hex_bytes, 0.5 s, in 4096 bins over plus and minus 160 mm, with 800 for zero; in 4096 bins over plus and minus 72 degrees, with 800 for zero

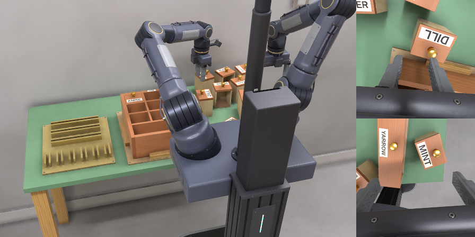R 391 903 1510, 0 100 0, 96 0 27, 110. L 103 973 1649, -1 100 -1, 41 -1 -91, 40. Base. Camera 1147, 0 59 81, 100 0 0

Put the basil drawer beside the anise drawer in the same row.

7FF80A802800800800000CD888581D803807ACAA3D800800800
